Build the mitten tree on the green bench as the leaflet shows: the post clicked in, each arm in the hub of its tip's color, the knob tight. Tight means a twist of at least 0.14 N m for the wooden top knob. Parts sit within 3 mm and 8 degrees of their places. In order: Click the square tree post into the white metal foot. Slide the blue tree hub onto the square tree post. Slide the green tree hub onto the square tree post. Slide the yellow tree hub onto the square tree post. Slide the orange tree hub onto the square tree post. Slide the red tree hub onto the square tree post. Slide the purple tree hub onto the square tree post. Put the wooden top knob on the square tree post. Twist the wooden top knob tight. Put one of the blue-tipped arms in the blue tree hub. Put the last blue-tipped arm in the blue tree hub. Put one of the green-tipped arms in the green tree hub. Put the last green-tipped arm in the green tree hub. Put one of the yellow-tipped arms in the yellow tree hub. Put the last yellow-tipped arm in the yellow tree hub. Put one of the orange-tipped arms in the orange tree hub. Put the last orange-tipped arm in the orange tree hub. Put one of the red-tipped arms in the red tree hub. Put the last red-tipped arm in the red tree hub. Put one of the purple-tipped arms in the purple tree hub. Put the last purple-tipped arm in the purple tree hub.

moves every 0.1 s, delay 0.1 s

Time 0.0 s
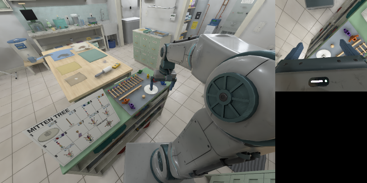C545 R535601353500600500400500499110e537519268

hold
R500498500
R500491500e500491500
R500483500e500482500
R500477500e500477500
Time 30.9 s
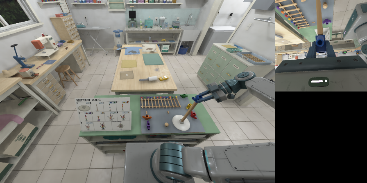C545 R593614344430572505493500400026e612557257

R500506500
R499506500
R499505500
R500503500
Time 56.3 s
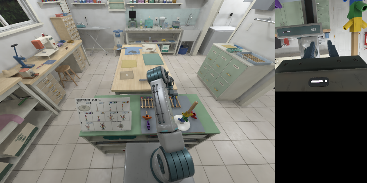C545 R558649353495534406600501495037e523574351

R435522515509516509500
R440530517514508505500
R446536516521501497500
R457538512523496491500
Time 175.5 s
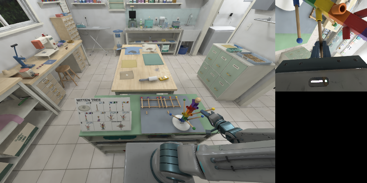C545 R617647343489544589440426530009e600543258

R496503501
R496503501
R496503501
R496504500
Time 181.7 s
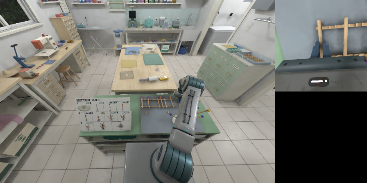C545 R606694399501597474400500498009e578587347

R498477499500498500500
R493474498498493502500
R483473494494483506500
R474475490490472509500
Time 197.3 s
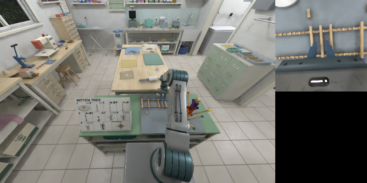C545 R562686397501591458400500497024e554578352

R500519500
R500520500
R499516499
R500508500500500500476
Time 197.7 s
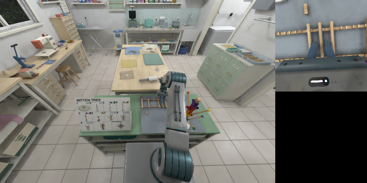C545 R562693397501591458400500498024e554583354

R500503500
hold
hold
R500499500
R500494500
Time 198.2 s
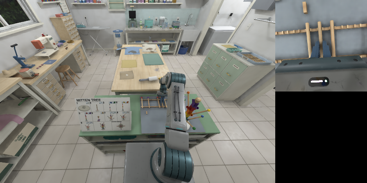C545 R562694397501591458400500498009e554585354

R500486500
R500478499500501500500
R498473496499504501500
R494464487499514502500
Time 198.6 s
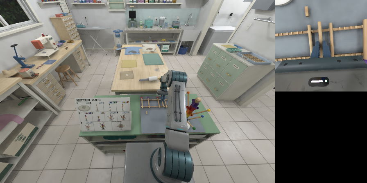C545 R562686396500591458400500500009e554579352

R489456478498524502500
R485450469495534502500
R483449464492541503500
R484449462490544503500
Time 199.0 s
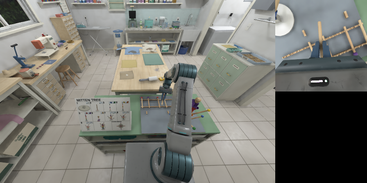C545 R556667384478588458411499545009e557560341

R486448461489544502500
R489448461488543501500
R492448460487543500500
R497449460486544500500
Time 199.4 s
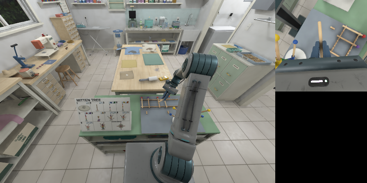C545 R552648370455582465447507585009e557546329

R501451459486544500500
R505456457486543500500
R508461456485542501500
R512468455483542503500
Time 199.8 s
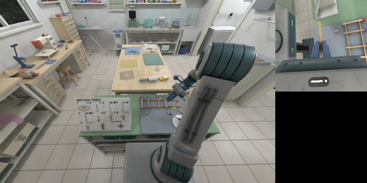C545 R553628353438577484507526596009e554530306

R516474455481541505500
R520483456479539506500
R524490458477538507500
R528498464474536508500
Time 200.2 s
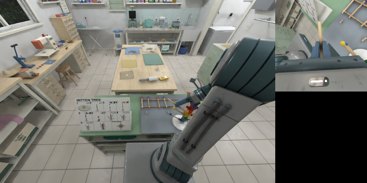C545 R561618332428570505558556559009e551522285

R532505468472534509500
R535513474469531509500
R538519480467530508500
R540524486466528507500e536519530
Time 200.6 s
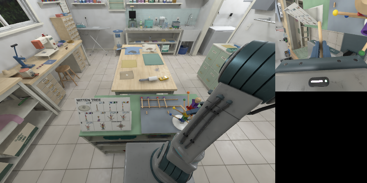C545 R576622321424564511564577498009e560525291

R541527490467526507500
R536528496471522505500
R529526501476517503500
R517518505485510502500
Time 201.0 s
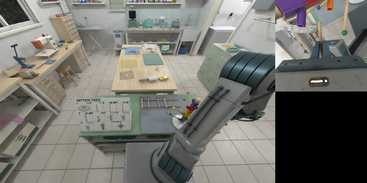C545 R591634318422562509548569446009e575536304

R507511506494504501500
hold
R500501501500500499500
hold
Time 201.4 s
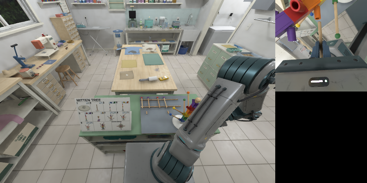C545 R593637320422562509546566441009e577539307

hold
hold
R500500503
R500500505501500500500
R499501506
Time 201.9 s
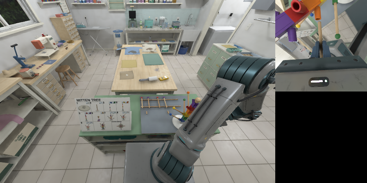C545 R593637321422562509546566441009e577539307

R500502505
R500503504
R500503504
R500503504
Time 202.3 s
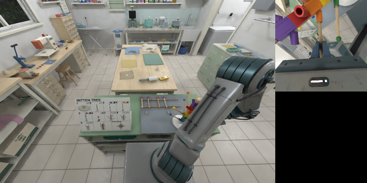C545 R593638323422562509546567441009e577539308

R501503504
R501504504
R501504504
R500504504
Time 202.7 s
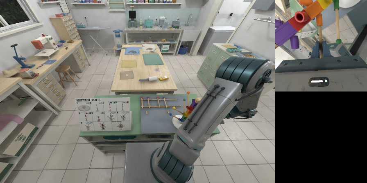C545 R593639324422562509546567441009e578540310

R500504504
R501504505
R501504505
R500504504
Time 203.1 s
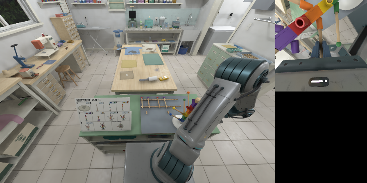C545 R594641326422562509546567441009e578542311

R500503504
R500502503500499499500
R500501501
hold
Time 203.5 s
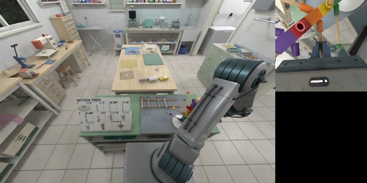C545 R594642328422562509547566442009e579542312

hold
R500500500
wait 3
R500500501500500500515
hold
hold
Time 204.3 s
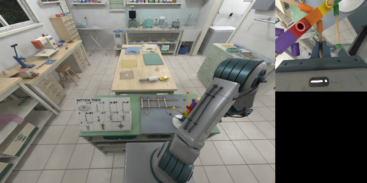C545 R594642328422563509547566442013e578542312

hold
R502498499
R508494499
R516489499501500499500
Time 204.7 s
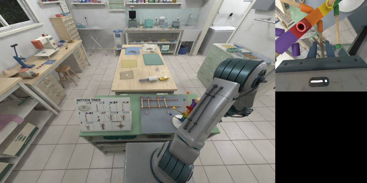C545 R594641327422562509547566442024e579542312

R526485499503498496500
R537482501508494490500
R548482505514486479500
R554484512519478472500
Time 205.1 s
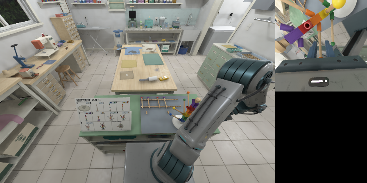C545 R610634328433573509563564455024e579540308

R551487520520471472500
R543490530519466476500
R529492542517460483500
R512493552515457490500
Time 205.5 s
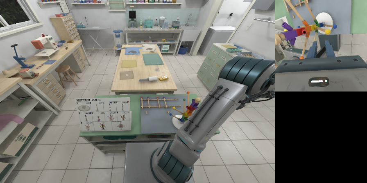C545 R627629338455589507589545501024e578539307

R495494560515456496500
R482493562516457500500
R472493561517459500500
R465495558518460499500
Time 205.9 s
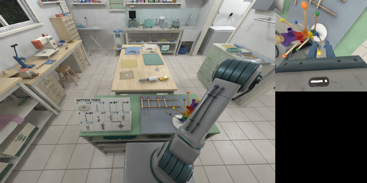C545 R622626366458591500565530570024e579546316

R459501554519460498500
R456508548518459496500
R453517541516457494500
R452526534513456493500
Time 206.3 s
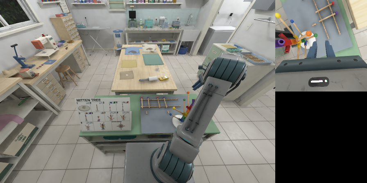C545 R607628384462592500520509598024e575547320

R452534526509455493500
R453540519506454494500
R454545513503455495500
R456548509500456496500
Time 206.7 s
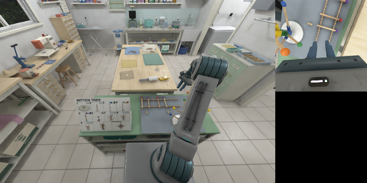C545 R584645395476596488448498585024e566550330

R457550507497457497500
R458551505495458499500
R460552503493459501500
R462551501492462502500
